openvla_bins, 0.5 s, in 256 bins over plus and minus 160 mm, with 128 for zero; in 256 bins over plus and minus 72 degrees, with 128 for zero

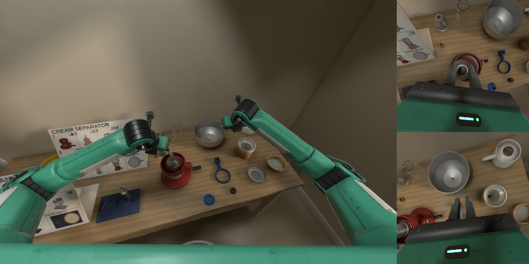R 159 -21 724, -8 27 96, 99 -11 11, 13. L -160 66 620, 8 29 95, 99 12 -11, 28. Base. Camera 763, 0 -70 -72

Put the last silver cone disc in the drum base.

128 128 128 128 128 128 31 151 136 142 128 130 130 38 128 128 128
